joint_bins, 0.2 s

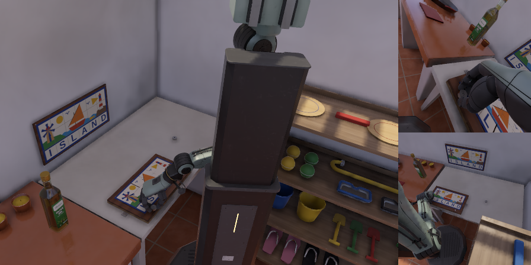R joints -106 -21 100 -9 -43 15, -11 327 43, 0 0 -100, -10 100 0, 17, tips 17 36 148, 32 71 149, 7 72 149, -14 51 67. Torso joints 835. Base. Camera -954 224 1145, 81 -6 -59, -1 -100 8

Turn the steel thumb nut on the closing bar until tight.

128 128 128 128 128 128 40 128 127 128 128 129 128 128 129 128 128 128 128 128 128 128 128
